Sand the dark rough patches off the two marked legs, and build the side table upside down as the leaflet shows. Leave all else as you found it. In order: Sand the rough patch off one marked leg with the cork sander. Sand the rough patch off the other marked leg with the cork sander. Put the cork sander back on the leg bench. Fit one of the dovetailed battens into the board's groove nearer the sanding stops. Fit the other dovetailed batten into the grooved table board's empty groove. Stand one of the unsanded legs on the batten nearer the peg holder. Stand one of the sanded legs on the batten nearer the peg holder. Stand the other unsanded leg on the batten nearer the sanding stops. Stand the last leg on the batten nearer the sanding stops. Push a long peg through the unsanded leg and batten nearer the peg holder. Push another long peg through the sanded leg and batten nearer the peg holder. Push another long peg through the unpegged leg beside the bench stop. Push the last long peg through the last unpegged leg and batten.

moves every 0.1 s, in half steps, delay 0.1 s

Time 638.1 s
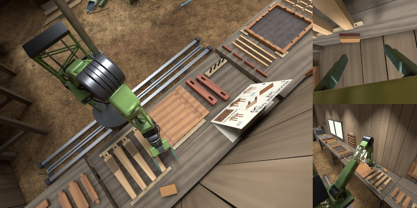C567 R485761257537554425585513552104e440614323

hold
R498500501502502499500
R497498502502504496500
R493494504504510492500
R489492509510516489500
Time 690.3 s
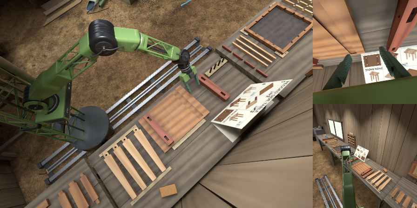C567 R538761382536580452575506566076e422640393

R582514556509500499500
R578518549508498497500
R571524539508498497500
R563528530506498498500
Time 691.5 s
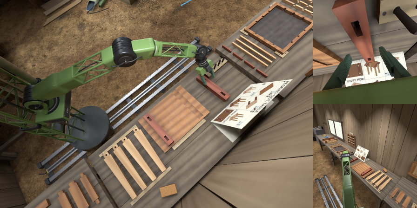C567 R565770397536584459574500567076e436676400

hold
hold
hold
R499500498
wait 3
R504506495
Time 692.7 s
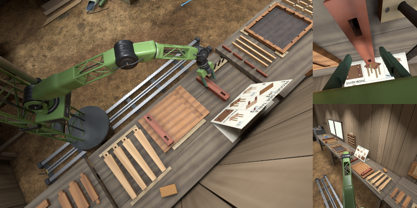C567 R567774394536584459574500567076e437680399

R521538477502500499500
R517536482
R513528487
R507518493
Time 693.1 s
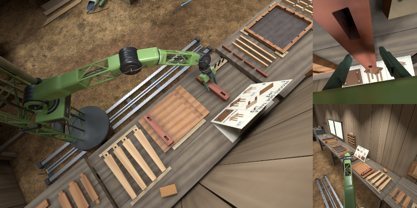C567 R571782390537584460574500567076e440690396

R505510497
R502504499
hold
R500502500500500500460
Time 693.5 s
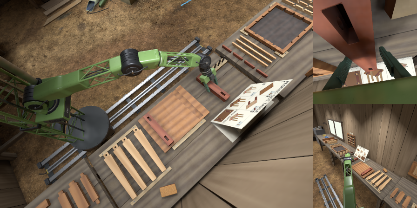C567 R572784389537584460574500567076e441694395

R500500500500500500460
R500500500500500500460
R500500500500500500460
R500502500500500500460
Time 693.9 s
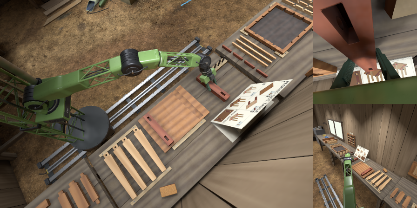C567 R572784389537584460574500567050e441694395

R500502500500500500490
R500502500500500500490
R500502500500500500490
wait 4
R500494500
R499484498
R491468501
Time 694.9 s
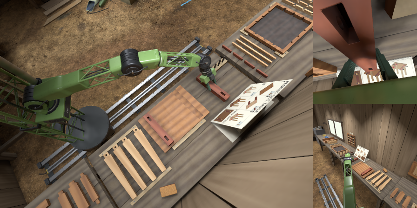C567 R572784389537584460574500567049e441693395

R482454505499502498500
R464448511497502499500
R448456515498504501500
R433466518498504501500
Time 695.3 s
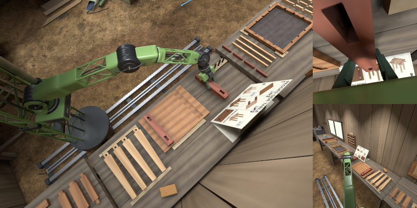C567 R568776390537583459575500566049e438682396

R421480521497504502500
R410488523497504502500
R403492528
R399496528499502503500
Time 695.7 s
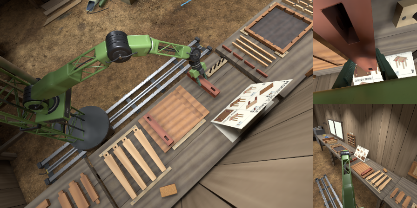C567 R551772394535583456577502564049e431661400

R397500529
R397502529500502500500
R397500529502502499500
R400502530
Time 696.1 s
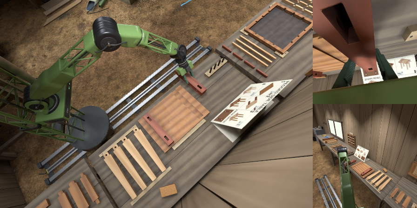C567 R529772401535583456577502564049e422644406

R406502528503500501500
R423502524503500501500
R442500517503500501500
R466502510
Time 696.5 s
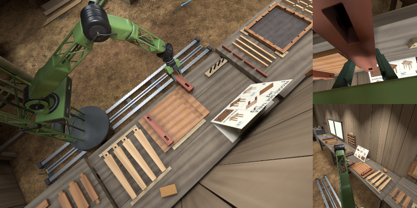C567 R509772406535583457577500564049e414633410

R486500504
hold
hold
R500496500
hold
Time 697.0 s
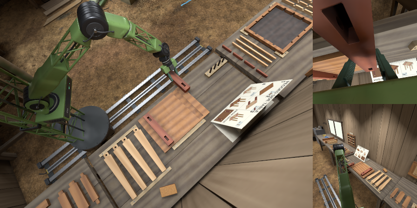C567 R504773408535584458577500563049e412631411

R498498501
R491498504
R478498507
R457498511
R440498518
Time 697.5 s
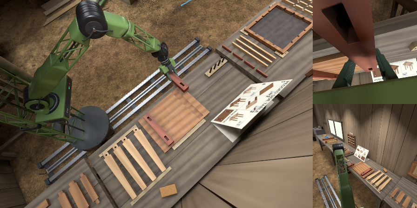C567 R501773409535584458577500563049e411630412

R424500523500502500500
R418500525
R424506523
R435512521501500502500
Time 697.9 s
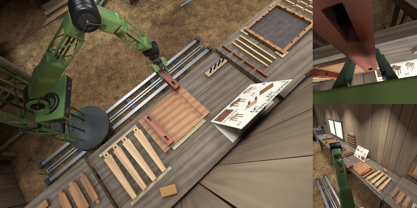C567 R485773414535584458578499563049e405624417

R455518515
R474518508
R493518500
R506514494
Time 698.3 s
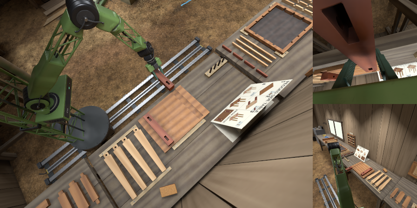C567 R476777416534584458578500563049e403623421

R510506486
R513500484
R515498483
R512498485
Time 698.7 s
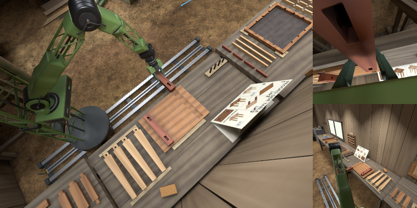C567 R479779413534584458578500563049e405624419

R507498488
R504496492
hold
R500498500
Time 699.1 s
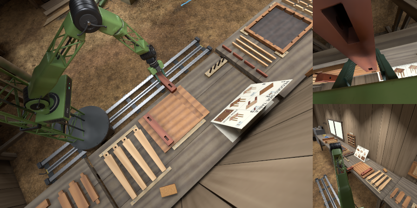C567 R481779411534584459577499563049e406625417

hold
hold
R504498495
R510498486
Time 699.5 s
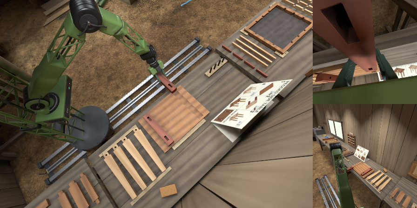C567 R481779411534584458578500563049e406625417

R521498474
R531498463499500498500
R543498448
R550498438
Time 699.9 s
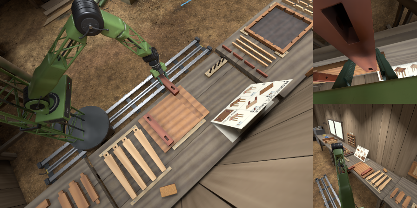C567 R486779405535584458578499563049e408626413

R557498429
R562498426
R560498424
R560498424
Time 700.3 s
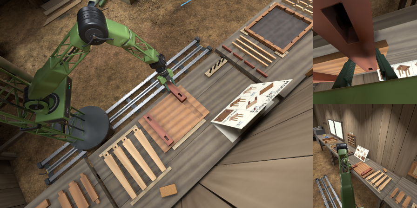C567 R499779389534584458578500563050e414629402

R562496426
R562496426
R560498427
R557498429
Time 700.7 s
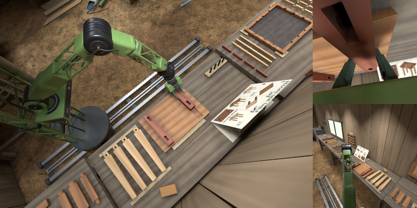C567 R512779373534584458578499563050e419634390

R549496439
R541498449
R527498465
R519496478
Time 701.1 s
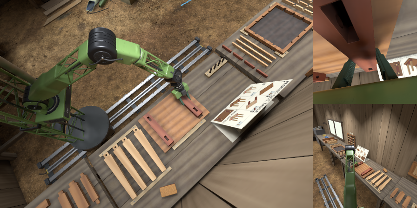C567 R522779360535584458577499563050e424639380

R511496488
R506498494
hold
hold
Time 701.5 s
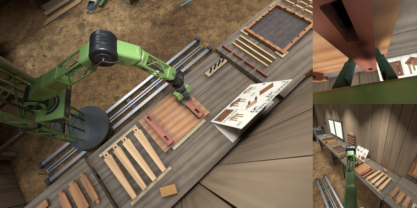C567 R524779358534584458577499563050e425641378

R502500499499500498526
R500498500
R498500501
hold
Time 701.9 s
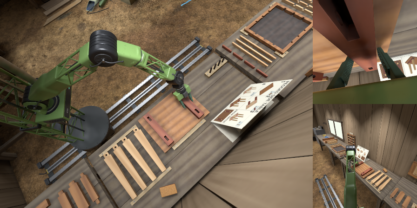C567 R524779358535584458578499563071e425640378

hold
hold
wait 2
R498492504
R494484509
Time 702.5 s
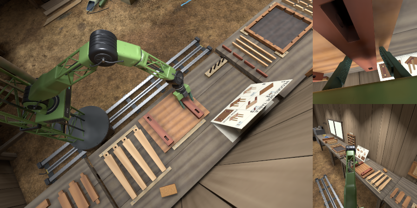C567 R524779358535584458578499563076e425640378

R489474512500502500500
R487468516502506499500
R485464517503512498500
R484466515504518495500
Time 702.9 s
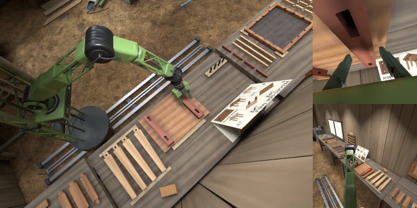C567 R522773361534584458579498561076e422636380

R486472512506524491500
R489478509507528488500
R490482507507532488500
R490482507507534488489
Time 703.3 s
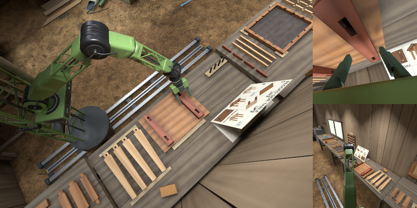C567 R519767364532583455589490544076e419631382

R490482507510532489500
R490482507510532489500
R487482506507534488500
R487484506507534488500
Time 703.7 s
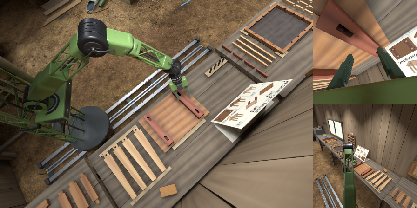C567 R516763365528584453596479520065e417629384

R486484504507532488500
R485484503507532488500
R486484504510532489500
R486482504510532489500
